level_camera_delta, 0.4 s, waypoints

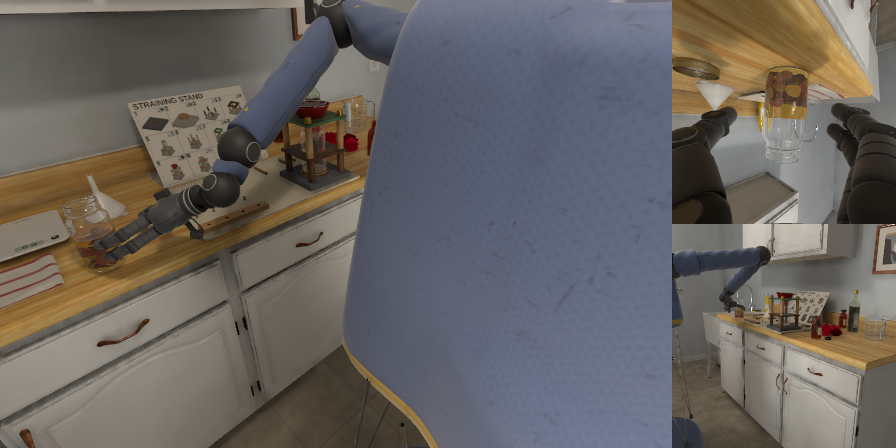R -485 419 682, -91 41 7, -8 0 -100, 124, tips 0 -75 177, 15 72 178, -15 72 178. Base. Camera 1426, -1 52 86, 100 2 0

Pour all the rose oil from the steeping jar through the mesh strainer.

R490504500500500500491t500509500i500493500m500491500 B500500500
